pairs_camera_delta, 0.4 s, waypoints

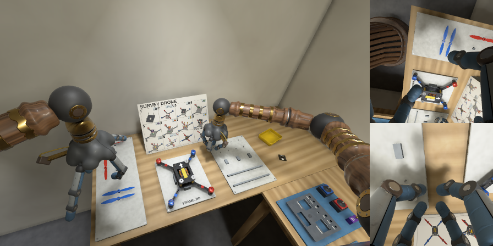R 157 132 1018, -6 74 67, -88 -36 32, 31, tips 0 -26 179, 26 0 179, 0 25 179, -26 0 179. L -270 166 584, -6 74 67, -97 -20 13, 73, tips 0 53 179, 146 0 158, 0 -40 171, -146 0 157. Base. Camera 852, 6 -73 -68

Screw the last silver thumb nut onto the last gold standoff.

R: position x=+32 y=-16 z=+43 rotation rx=+1.8 ry=-18.4 rz=-16.9 thumb thumb_x=+0 thumb_y=+0 thumb_z=+0 index index_x=+0 index_y=+0 index_z=+0 middle middle_x=+0 middle_y=+0 middle_z=+0 ring ring_x=+0 ring_y=+0 ring_z=+0 | L: position x=+0 y=+0 z=+0 grip=-32 thumb thumb_x=+0 thumb_y=-19 thumb_z=-14 index index_x=+0 index_y=+0 index_z=+0 middle middle_x=+0 middle_y=+14 middle_z=-9 ring ring_x=+0 ring_y=+0 ring_z=+0 | base forward=+0 left=+0 turn_left=+0.0
